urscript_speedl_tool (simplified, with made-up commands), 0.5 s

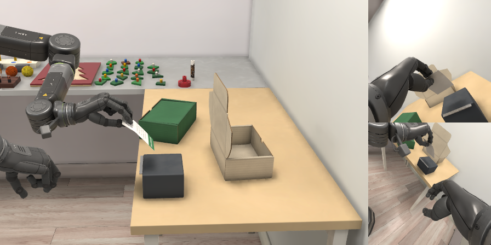R -319 503 789, -3 98 19, 84 -7 53, 31, tips 14 24 124, 23 70 125, 6 70 125, -10 40 66, -22 39 60. L -148 455 1035, 85 53 6, -53 85 -3, 0, tips 15 -45 123, 23 -55 124, 6 -54 124, -10 -43 56, -22 -42 51. Base. Camera 1455, 0 40 92, 100 -1 0

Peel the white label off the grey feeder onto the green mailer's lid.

right: speedl(in_tool([0.002, 0.004, 0.001, 0.00, 0.00, 0.00]), a=5)
right: rq_move(171)
right: set_thumb([0.000, 0.000, 0.000])
right: set_index([0.000, 0.000, 0.000])
right: set_middle([0.000, 0.000, 0.000])
right: set_ring([0.000, 0.000, 0.000])
right: set_little([0.000, 0.000, 0.000])
left: speedl(in_tool([-0.004, -0.001, 0.001, 0.01, 0.01, -0.01]), a=5)
left: rq_move(255)
left: set_thumb([0.000, 0.000, 0.000])
left: set_index([0.000, 0.000, 0.000])
left: set_middle([0.000, 0.000, 0.000])
left: set_ring([0.000, 0.000, 0.000])
left: set_little([0.000, 0.000, 0.000])
set_base([0.050, 0.159, 0.136])
